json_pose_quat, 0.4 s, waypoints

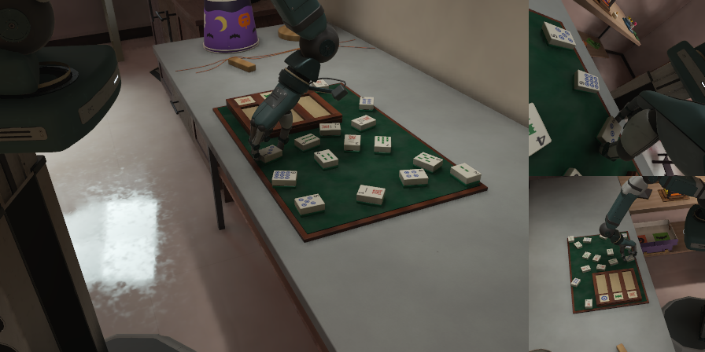R 424 151 901, -12 16 -98, -78 -62 0, 27, tips 15 18 125, 15 75 126, 6 43 74. Base. Camera 489 -762 1412, -7 84 -53, 100 5 -6
{"arm": {"position": [0.424, 0.151, 0.901], "rotation": [0.047, -0.895, 0.434, 0.092], "gripper": 0.027, "thumb": [0.015, 0.018, 0.125], "index": [0.015, 0.075, 0.126], "middle": [0.006, 0.043, 0.074]}, "base": [0.000, 0.000, 0.000]}

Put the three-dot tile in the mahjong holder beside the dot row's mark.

{"arm": {"position": [0.426, 0.155, 0.912], "rotation": [0.062, -0.903, 0.413, 0.097], "gripper": 0.010, "thumb": [0.016, 0.028, 0.123], "index": [0.016, 0.064, 0.123], "middle": [0.006, 0.043, 0.071]}}
